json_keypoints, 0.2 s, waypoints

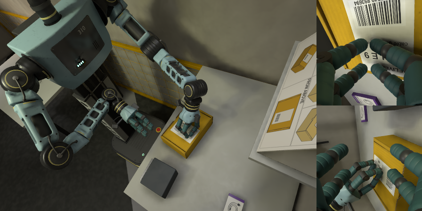R 408 -103 164, 90 -14 -41, -40 6 -91, 49, tips 19 -33 131, 19 33 131, -19 32 132, -19 -33 131. L 543 -16 94, -2 -47 -88, 38 82 -44, 2, tips 19 8 130, 19 -10 131, -19 -10 131, -19 10 131. Base. Camera 757 -277 854, -44 36 -82, 83 52 -22
{"right": {"points": [300.1, -86.2, 212.4, 422.4, -104.9, 195.2, 394.5, -100.7, 132.0], "thumb": [19.0, -32.6, 131.3], "index": [18.6, 32.8, 131.3], "middle": [-18.6, 32.4, 131.6], "ring": [-18.6, -33.2, 131.4]}, "left": {"points": [545.9, 40.1, 200.0, 547.0, -7.1, 89.1, 538.9, -24.6, 98.6], "thumb": [18.8, 8.1, 130.1], "index": [18.6, -9.7, 130.6], "middle": [-18.6, -9.9, 130.9], "ring": [-18.6, 10.0, 130.9]}, "base": [0.0, 0.0, 0.000]}

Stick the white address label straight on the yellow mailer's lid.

{"right": {"points": [299.3, -86.2, 212.2, 421.6, -105.2, 195.3, 393.8, -100.9, 131.8], "thumb": [19.0, -32.8, 131.4], "index": [18.6, 33.2, 131.3], "middle": [-18.6, 32.7, 131.6], "ring": [-18.6, -33.6, 131.4]}, "left": {"points": [544.8, 39.7, 194.8, 546.2, -6.4, 83.4, 537.2, -25.8, 93.9], "thumb": [18.8, 10.4, 131.2], "index": [18.6, -9.5, 130.6], "middle": [-18.6, -10.5, 131.0], "ring": [-18.6, 10.3, 131.0]}, "base": [-0.2, -0.1, 0.000]}
